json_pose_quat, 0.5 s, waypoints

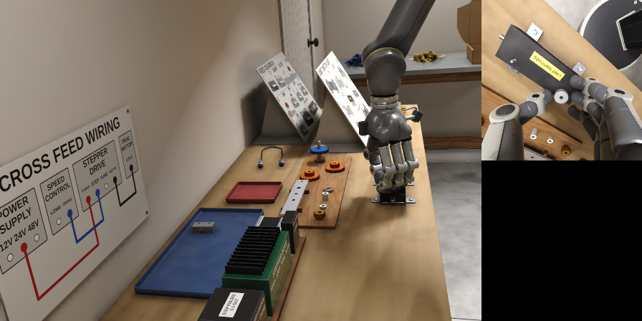R 464 -70 57, 0 0 -100, -86 52 0, 32, tips 0 -28 176, 30 22 177, 0 27 179, -30 23 177. Base. Camera -36 990 520, 64 -70 -32, -76 -64 -11
{"arm": {"position": [0.464, -0.070, 0.057], "rotation": [0.001, 0.492, -0.870, -0.001], "gripper": 0.032, "thumb": [0.000, -0.028, 0.176], "index": [0.030, 0.022, 0.177], "middle": [0.000, 0.027, 0.179], "ring": [-0.030, 0.023, 0.177]}, "base": [0.000, 0.000, 0.000]}

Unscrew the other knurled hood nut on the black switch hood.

{"arm": {"position": [0.465, -0.069, 0.057], "rotation": [0.000, -0.010, -1.000, -0.001], "thumb": [0.000, -0.029, 0.176], "index": [0.030, 0.026, 0.178], "middle": [0.000, 0.026, 0.178], "ring": [-0.030, 0.026, 0.178]}}
